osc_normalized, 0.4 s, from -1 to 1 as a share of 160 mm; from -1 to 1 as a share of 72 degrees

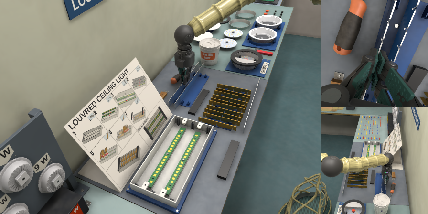R 825 -279 47, 0 0 -100, -99 15 0, 2. Camera 515 742 812, 31 -69 -66, -94 -34 -8

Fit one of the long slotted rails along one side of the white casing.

[-0.001, -0.003, 0.203, 0.000, 0.000, 0.000, 1.00]
